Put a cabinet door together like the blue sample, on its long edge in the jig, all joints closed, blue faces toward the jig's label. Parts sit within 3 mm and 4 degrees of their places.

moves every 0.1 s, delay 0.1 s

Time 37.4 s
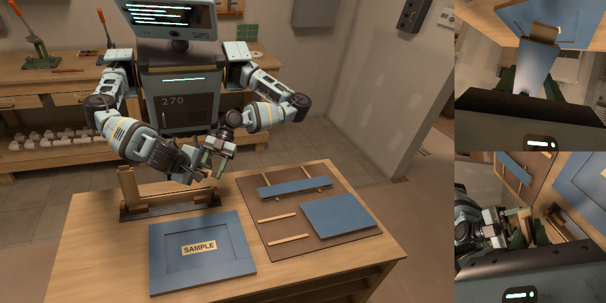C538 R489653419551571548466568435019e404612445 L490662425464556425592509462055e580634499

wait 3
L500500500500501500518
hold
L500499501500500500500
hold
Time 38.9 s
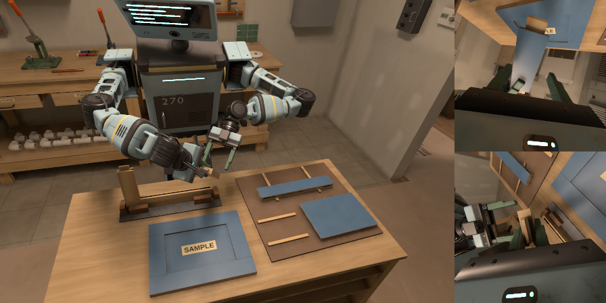C538 R489655423547576544471561426019e401610445 L498655433468558425594513470073e586630505

R497506518486488500500 L528489506509485505500
R497506518485488500500 L529491505509484506500
R498506518485488499500 L529491505509484506500
R498505518486488499500 L529489505510484506500
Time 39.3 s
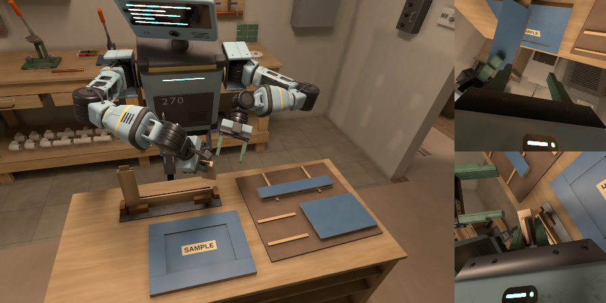C538 R488657430541585534487542410019e396605445 L511651435480566428597524495073e590626510

R498505518486488499500 L529490505510485506500
R498505518485488500500 L529490505509485506500
R498505518485488500500 L529493506509484505500
R498504518485488499500 L529498507509484505500
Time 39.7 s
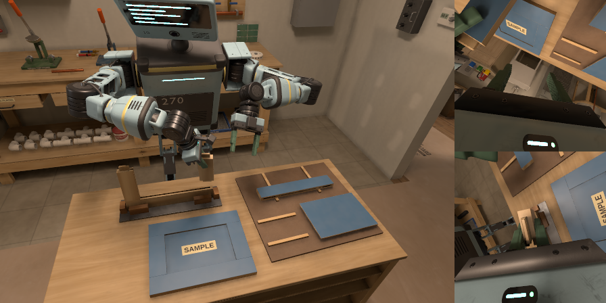C538 R487660438536591521504521402019e393600446 L523647438490575434593531521073e592622514

R498506516486489499500 L529506508508484506500
R498508515487490500500 L529513510508484506500
R499509512490492500500 L529518511507483506500e508500518
R500508507494495500500 L529519512507483506500
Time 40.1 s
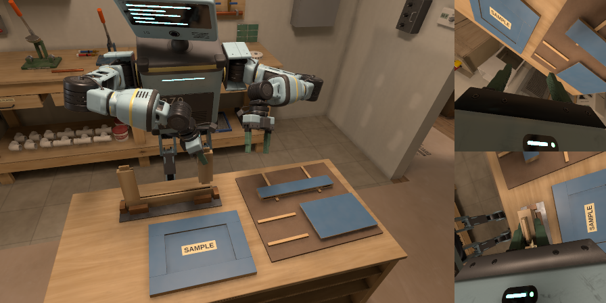C538 R487663445534594509520502402019e392597447 L536651442499582442581535547073e596621521

R500507503498498500500 L529519512507483506500
L529519511507484506500
L529520512507484506500
R500500500500500500500 L529520512507483506500
